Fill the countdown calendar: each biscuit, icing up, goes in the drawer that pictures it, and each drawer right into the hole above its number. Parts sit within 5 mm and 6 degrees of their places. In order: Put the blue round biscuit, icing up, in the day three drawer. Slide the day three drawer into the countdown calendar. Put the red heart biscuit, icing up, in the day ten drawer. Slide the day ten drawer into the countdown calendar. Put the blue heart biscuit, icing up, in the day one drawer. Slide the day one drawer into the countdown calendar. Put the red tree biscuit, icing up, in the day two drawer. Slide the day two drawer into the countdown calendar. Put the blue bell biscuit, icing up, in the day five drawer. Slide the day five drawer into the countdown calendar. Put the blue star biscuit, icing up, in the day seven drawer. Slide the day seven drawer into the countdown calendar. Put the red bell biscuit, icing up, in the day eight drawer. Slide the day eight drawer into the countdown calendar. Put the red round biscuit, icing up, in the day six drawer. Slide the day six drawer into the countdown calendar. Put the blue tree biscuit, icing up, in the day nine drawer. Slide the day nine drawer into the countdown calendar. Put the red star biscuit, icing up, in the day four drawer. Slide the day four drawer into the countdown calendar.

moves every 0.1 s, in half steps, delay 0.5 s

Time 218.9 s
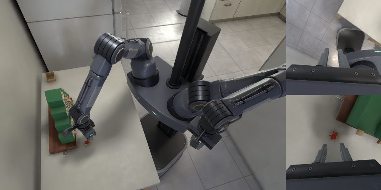C553 R438742360501600500430501571035e470620394 L558684330500600500431500572025e628612364

R498538504
R498534504500500500497
R499522502500500500496
R499514502
R501506503499500502497
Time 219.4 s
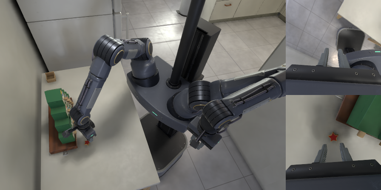C553 R438744360501600500430501571035e469623393 L558684330500600500431500572025e628612364

R501500503
R501498503500500500497
hold
R499498502500500500497
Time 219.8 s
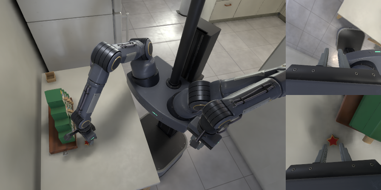C553 R437753360501600500430501571031e467628390 L558684330500600500431500572025e628612364

hold
R501498503
R501490503
R501478503
